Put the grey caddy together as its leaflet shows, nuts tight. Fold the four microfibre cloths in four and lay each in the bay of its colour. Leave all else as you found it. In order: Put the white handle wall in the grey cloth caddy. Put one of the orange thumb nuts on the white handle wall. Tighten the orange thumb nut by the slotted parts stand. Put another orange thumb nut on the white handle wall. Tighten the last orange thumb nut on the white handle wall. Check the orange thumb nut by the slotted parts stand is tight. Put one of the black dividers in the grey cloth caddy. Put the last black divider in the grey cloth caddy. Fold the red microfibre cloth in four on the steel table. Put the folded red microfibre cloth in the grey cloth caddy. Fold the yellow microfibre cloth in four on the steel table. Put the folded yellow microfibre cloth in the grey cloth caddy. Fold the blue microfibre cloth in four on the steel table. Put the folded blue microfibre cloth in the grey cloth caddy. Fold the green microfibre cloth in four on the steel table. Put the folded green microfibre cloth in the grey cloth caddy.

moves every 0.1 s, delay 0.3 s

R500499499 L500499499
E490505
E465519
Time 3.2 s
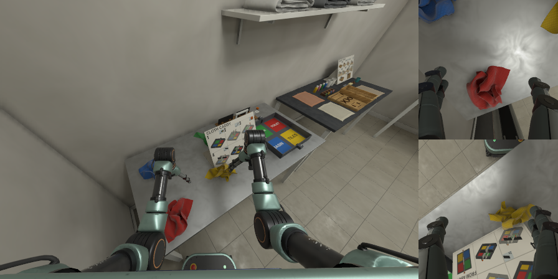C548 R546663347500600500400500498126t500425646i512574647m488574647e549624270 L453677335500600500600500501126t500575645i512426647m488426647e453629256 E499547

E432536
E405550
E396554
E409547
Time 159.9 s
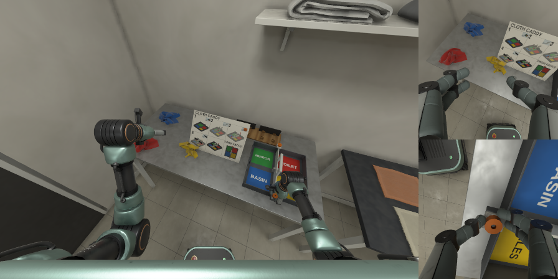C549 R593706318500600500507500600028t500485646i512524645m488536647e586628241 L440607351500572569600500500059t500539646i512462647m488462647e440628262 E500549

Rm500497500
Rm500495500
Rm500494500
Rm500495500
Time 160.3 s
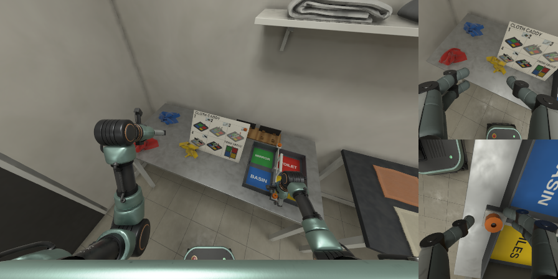C549 R593706318500600500508500600053t500469646i512530646m488546646e586628242 L440607351500572569600500500059t500539646i512462647m488462647e439628262 E500549

Rm500496500
Rm500496500
hold
hold
Rm500497500
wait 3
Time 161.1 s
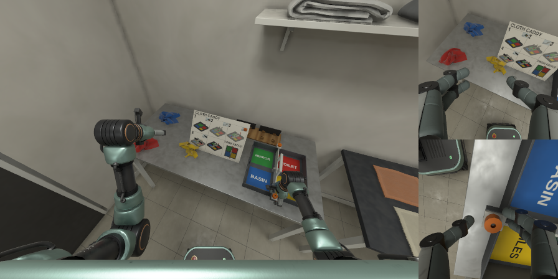C549 R593706318500600500508500600049t500469646i512530646m488540647e586628241 L440607351500572569600500500059t500539646i512462647m488462647e440628262 E500549

hold
Rm500497501
hold
hold
hold
Rm500498499
hold
hold
R500499499
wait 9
Rm500499500
hold
hold
hold
hold
Rm500499499
hold
hold
Rm500499500
hold
hold
hold
R502497500500497500500t500504500i500496500m500493500
R503496501500494500500m500488500
R504496502500490500500m500488500
R502498501500487500500i500499500m500500501
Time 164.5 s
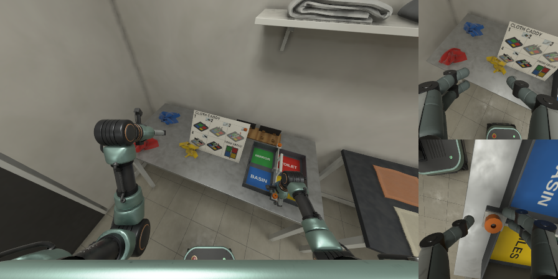C549 R593706319500600500507500600048t500469646i512529646m488540646e586628242 L440607351500572569600500500059t500539646i512462647m488462647e440628262 E500549

R502499500500485500500t500506498i500495499m500499499
R501499500500484500500t500501500i500500501m500499500
R502499500500484500500t500505499i500497500m500493499
R502499500500485500500t500497501i500502501m500495501
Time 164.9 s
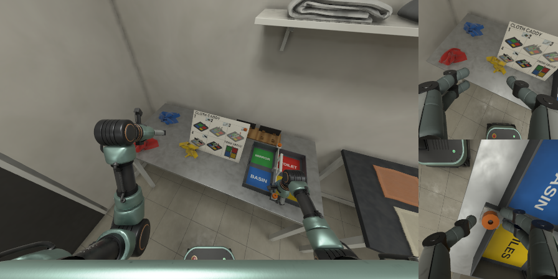C549 R595705319500600500492500600039t500473646i512526646m488532647e587628242 L440607351500572569600500500059t500539646i512462647m488462647e439628262 E500549

R501499500500485500500m500497500
R500499500501485500500i500502500
R500500499501484500500
R500500498500485500500
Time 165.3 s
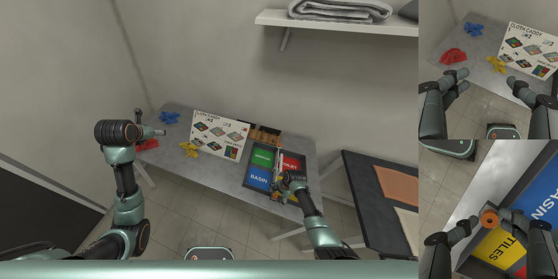C549 R595705320500600500468500595035t500474645i512525647m488527647e587627243 L440607351500572569600500500059t500539646i512462647m488462647e440628262 E500549

R499499498500488500500
R499499499500491500500
R499499499500495500500
hold
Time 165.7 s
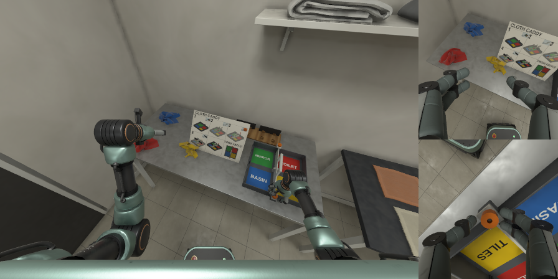C549 R596706320500600500449500586037t500473646i512526647m488526646e587627243 L440607351500572569600500500059t500539646i512462647m488462647e439628262 E500549

hold
Rt500503500i500497500m500497500
Rt500504499m500498500
R500500499t500502500m500498500
Rt500504499i500497499m500498500
Rt500500501i500499500m500499500
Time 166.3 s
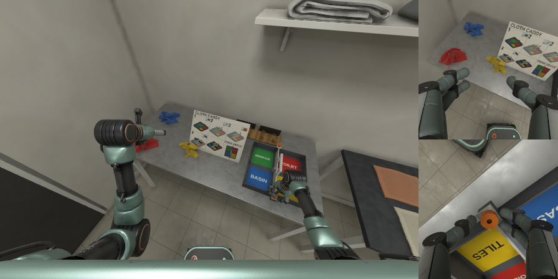C549 R595706320500600500445500584034t500474646i512525647m488525646e587627243 L440607351500572569600500500059t500539646i512462647m488462647e439628262 E500549

hold
Rt500498500
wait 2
Rt500505500i500496500m500497500
Rt500504500i500495500m500496500
Rt500504500i500495500
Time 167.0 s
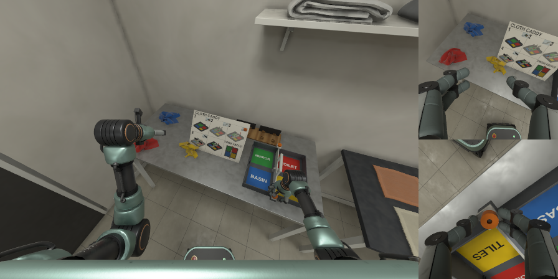C549 R595706320500600500445500584031t500475645i512523647m488524646e587627243 L440607351500572569600500500059t500539646i512462647m488462647e439628262 E500549

Rt500505500i500495500m500496500
Ri500499500m500496500
Rt500499500m500496500
Rt500503499i500496499m500498500
Rt500509496i500491497m500494498
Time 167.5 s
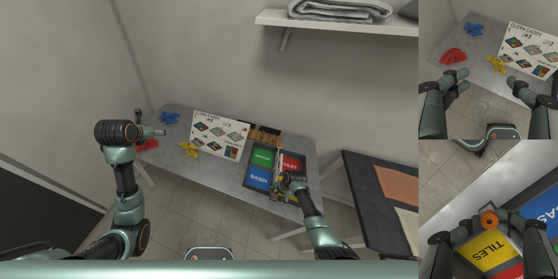C549 R595706320500600500445500584023t500479646i512519647m488519647e587627243 L440607351500572569600500500059t500539646i512462647m488462647e440628262 E500549

Rt500515494i500488496m500491496
Rt500516494i500488496m500490496
Ri500488496
Rm500490497
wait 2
R499498499500512500500
R499498499500524500500
R499498499500530500500
R499498499500529500500
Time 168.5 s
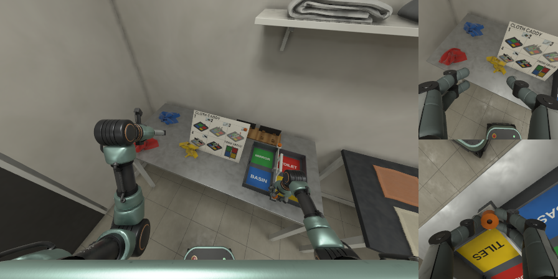C549 R595706320500600500446500584019t500481645i512518647m488518646e587627243 L440607351500572569600500500059t500539646i512462647m488462647e439628262 E500549

R499499499500519500500
hold
hold
hold
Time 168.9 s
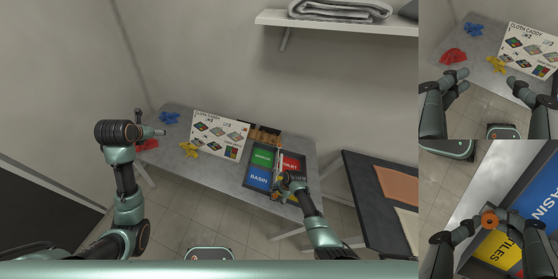C549 R595706320500600500483500599019t500482645i512518647m488519646e587627243 L440607351500572569600500500059t500539646i512462647m488462647e439628262 E500549

R499498499500512500500
R499498499500524500500
R499499500500530500500
R499498500500529499500t500509497i500492498m500492498
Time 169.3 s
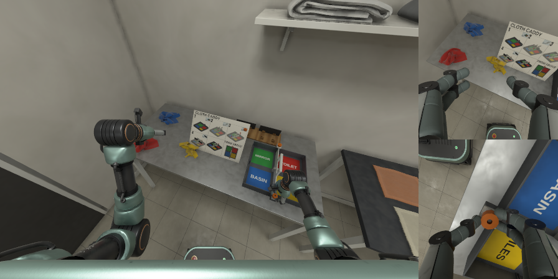C549 R595706320500600500487500599019t500481645i512517646m488519646e587627243 L440607351500572569600500500059t500539646i512462647m488462647e439628262 E500549

R499498499500519499500
hold
Ri500492497m500492497
hold
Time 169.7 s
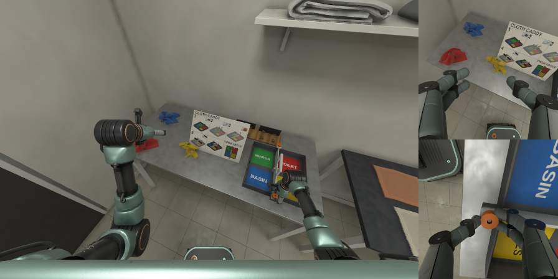C549 R595706320500600500526500597020t500481645i512518647m488519646e587628243 L440607351500572569600500500059t500539646i512462647m488462647e439628262 E500549

hold
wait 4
R499498499500512500500
R499498499500525500500
R498498499500531500500
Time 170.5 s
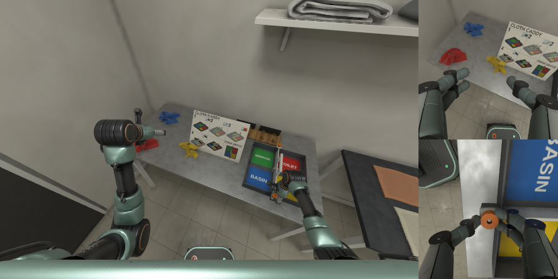C549 R595706320500600500529500596020t500481645i512518647m488518646e587627243 L440607351500572569600500500059t500539646i512462647m488462647e439628262 E500549

R498498499500529500500
R499498499500518500500
Rt500511496i500491497m500491497
hold
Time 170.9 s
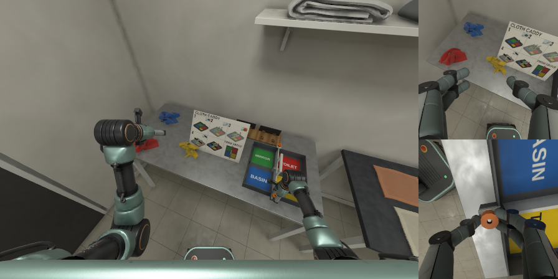C549 R595706320500600500558500582020t500481645i512518647m488519646e586628243 L440607351500572569600500500059t500539646i512462647m488462647e439628261 E500549

hold
R499498499500512500500
R499498499500525500500
R499498499500530500500
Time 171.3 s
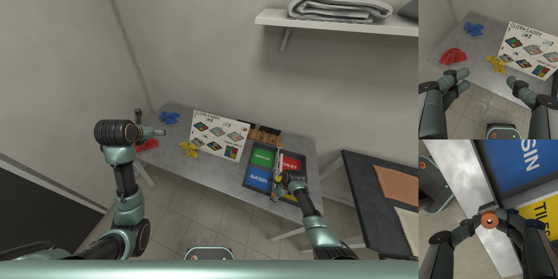C549 R595706320500600500566500575020t500481645i512518647m488519646e586628243 L440607351500572569600500500059t500539646i512462647m488462647e439628261 E500549

R499498499500529500500
R499498499500519500500
hold
Rt500513495i500490497m500490496
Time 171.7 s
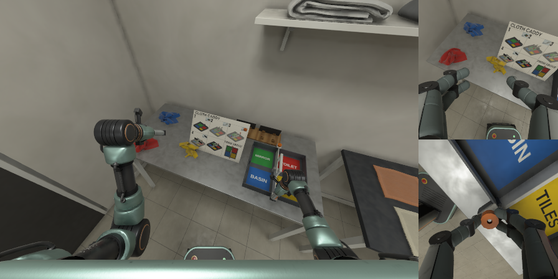C549 R595706320500600500587500550020t500481645i512518647m488519646e586627243 L440607351500572569600500500059t500539646i512462647m488462647e439628261 E500549

Rt500511496i500491497m500491497
R499498499500502500500t500513495i500489496m500489496
R499498499500512500500
R499498499500523500500t500514494
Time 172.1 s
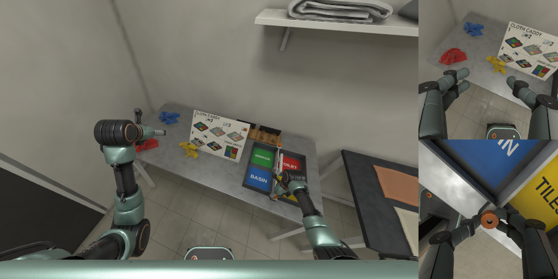C549 R595706320500600500592500540020t500481645i512518647m488519646e586627243 L440607351500572569600500500059t500539646i512462647m488462647e439628261 E500549

R499498499500529500500
R499498499500529500500
R499498499500519500500
hold
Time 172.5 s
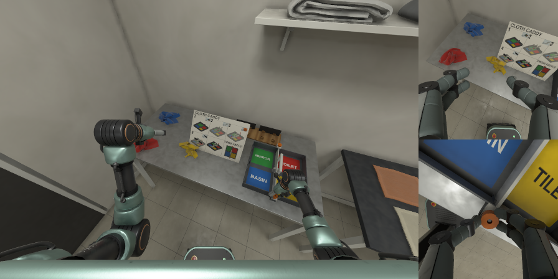C549 R595706320500600500599500514019t500481645i512517646m488519646e586627243 L440607351500572569600500500059t500539646i512462647m488462647e439628261 E500549

hold
hold
R499498499500512500500
R499498499500524500500
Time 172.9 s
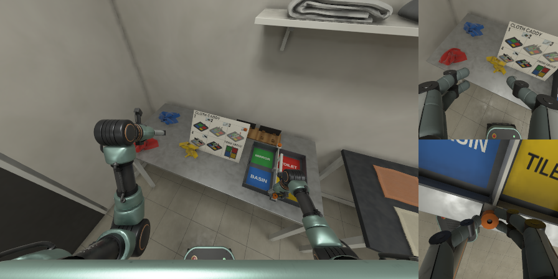C549 R595706320500600500600500497019t500482645i512517646m488519646e586627243 L440607351500572569600500500059t500539646i512462647m488462647e439628261 E500549

R499498499500531500500
R499498499500529500500
R499498499500519500500
hold
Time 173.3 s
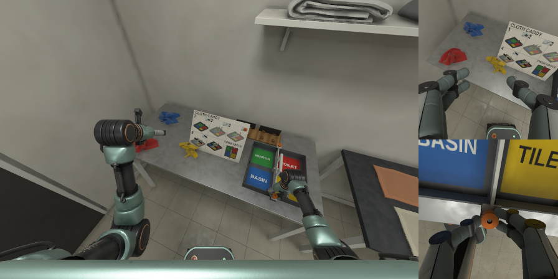C549 R595706320500600500596500471019t500482645i512517646m488519646e586627243 L440607351500572569600500500059t500539646i512462647m488462647e439628261 E500549

hold
Rt500514495m500488496
R498498499500501500500t500516494i500487496m500486495
R498498499500507500500t500519492i500485495m500484494
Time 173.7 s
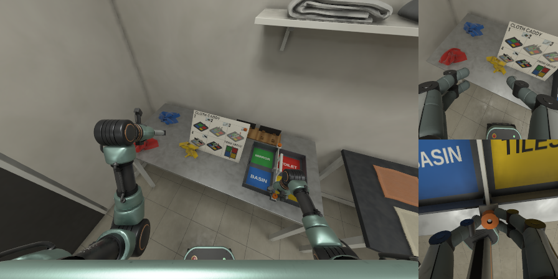C549 R595706320500600500589500455019t500482645i512517646m488519646e586627244 L440607351500572569600500500059t500539646i512462647m488462647e439628261 E500549

R498498499500513500500t500520491m500483493
R499498499500516500500i500485494
R498498499500516500500
R498498499501517500500
R498497499501516500500
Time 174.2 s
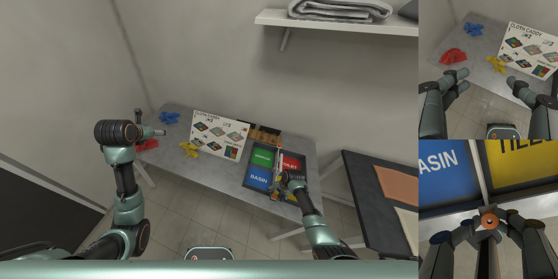C549 R595706321500600500582500443018t500482645i512517646m488519646e586627244 L440607351500572569600500500059t500539646i512462647m488462647e439628261 E500549

R498497499500510501500
hold
R499498499500501500500
hold
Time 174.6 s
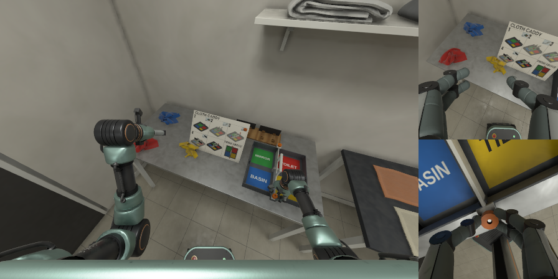C549 R595706321500600500569500428018t500482645i512516646m488519646e586627244 L440607351500572569600500500059t500539646i512462647m488462647e439628261 E500549

hold
R499497499500507500500
R499497499500514500500
R499498499500517500500
R499497499501517500500
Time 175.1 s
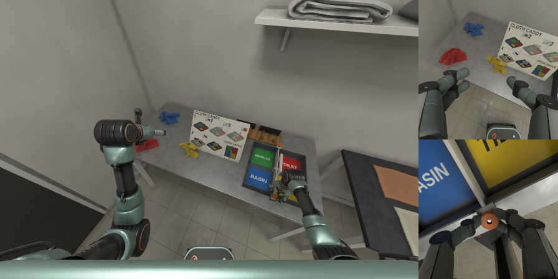C549 R595706321500600500569500427018t500482645i512516646m488519646e586627244 L440607351500572569600500500059t500539646i512462647m488462647e439628262 E500549

R499497499501517500500
R499498499500516500500
R499498499500510500500t500519492i500489496m500481492
hold
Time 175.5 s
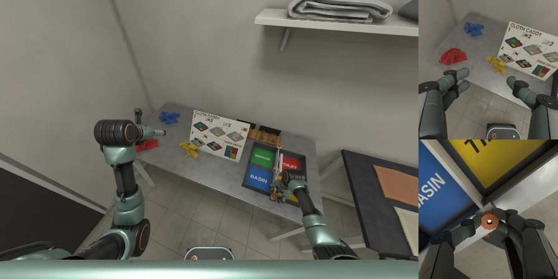C549 R595706321500600500550500414018t500482645i512515646m488519646e586627244 L440607351500572569600500500059t500539646i512462647m488462647e439628261 E500549

hold
Rt500514494i500492497m500485494
Rt500505498i500497499m500495498
Rt500499500i500501500m500501500
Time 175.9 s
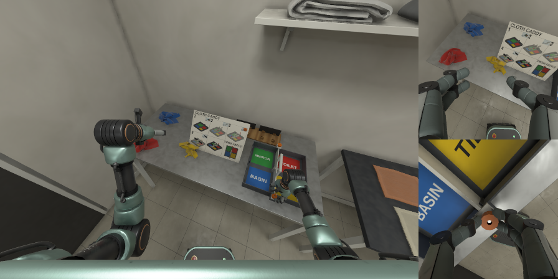C549 R595706321500600500540500408019t500482645i512515646m488521646e586627244 L440607351500572569600500500059t500539646i512462647m488462647e439628262 E500549

Rt500498500i500502500m500502500
Rt500497500i500503500m500503500
Rt500496500i500504500m500503500
Rt500494500i500509500m500505500
Rt500494500i500509500m500503500
Ri500506500
Ri500502500
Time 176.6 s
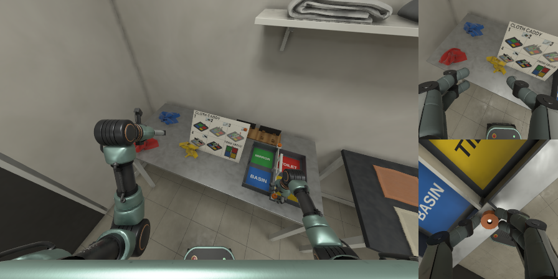C549 R595706321500600500540500408028t500477645i512520646m488525646e587627244 L440607351500572569600500500059t500539646i512462647m488462647e440628262 E500549

hold
hold
R499498499500493499500t500501500i500498500m500499500
R499498498500486499500t500508498i500493498m500493498
R499499498500482500500t500502500i500498500m500498500
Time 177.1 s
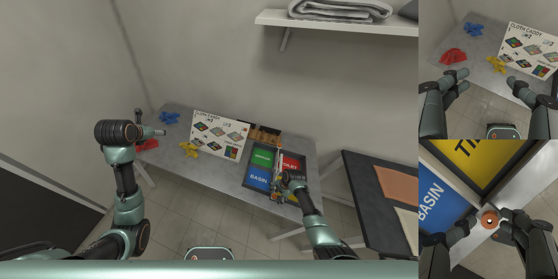C549 R595706321500600500540500408036t500473645i512526647m488526646e587627244 L440607351500572569600500500059t500539646i512462647m488462647e439628262 E500549

R499500499500482500500t500510497i500492498m500492498
R499499499500481500500t500497501i500502501m500502501
R499499499500481500500m500502501
R499499498500481500500t500495502
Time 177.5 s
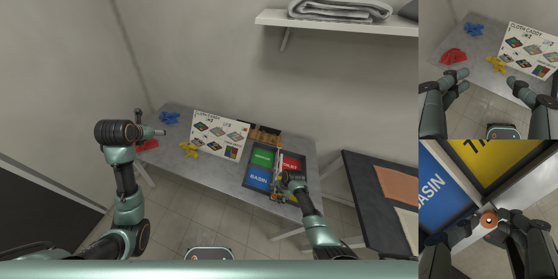C549 R595706321500600500559500419027t500478644i512522646m488522646e586628244 L440607351500572569600500500059t500539646i512462647m488462647e440628262 E500549

R499499498500482500500
R499499498500482500500
R499499499500482500500
R499499499500482500500
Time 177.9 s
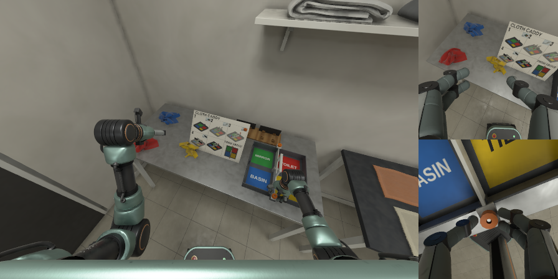C549 R595706320500600500578500438032t500475645i512523646m488524647e586628243 L440607351500572569600500500059t500539646i512462647m488462647e439628262 E500549

R499499499500482500500
R499499498500482500500
R499499498500483500500
R499499499500489500500
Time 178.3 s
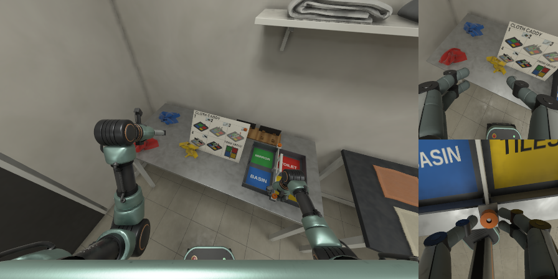C549 R594706320500600500591500460032t500474646i512524646m488524647e586628243 L440607351500572569600500500059t500539646i512462647m488462647e439628262 E500549

R499499499500495500500
hold
hold
Rt500504500i500496500m500496500
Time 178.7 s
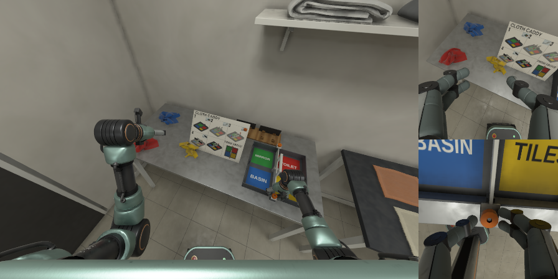C549 R594706320500600500597500475032t500474646i512524646m488524647e586628243 L440607351500572569600500500059t500539646i512462647m488462647e439628262 E500549

Rt500505500i500495500m500495500
Rt500505500m500495500
Rt500505500i500495500m500495500
Rt500505500i500499500m500495500
Rt500501500m500499500
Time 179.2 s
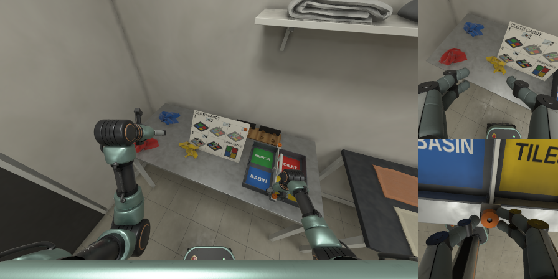C549 R594706320500600500597500475024t500479646i512520647m488520647e586628243 L440607351500572569600500500059t500539646i512462647m488462647e439628262 E500549

Rt500510496i500492497m500492497
Rt500519491i500484494m500485494
Rt500525488i500480492m500480492
Rm500481492
Ri500481492m500481492
hold
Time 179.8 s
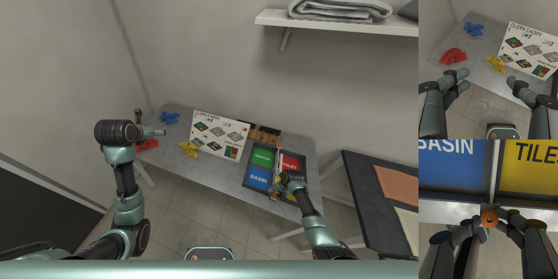C549 R594706320500600500597500475019t500482645i512518646m488518646e586628243 L440607351500572569600500500059t500539646i512462647m488462647e439628262 E500549

hold
R500498499500506500500
R500498499500513500500
R500498500500516500500
R500498500501516500500
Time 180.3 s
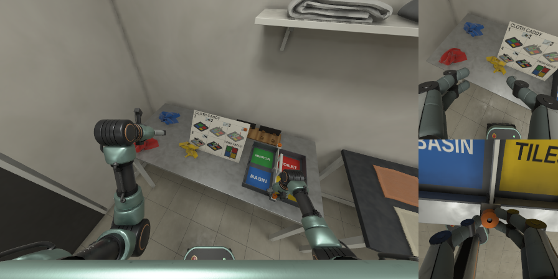C549 R594706320500600500596500472018t500482645i512517646m488517646e586628243 L440607351500572569600500500059t500539646i512462647m488462647e439628262 E500549

R500498499501516500500
R500498499500516500500
R500498499500511500500
hold
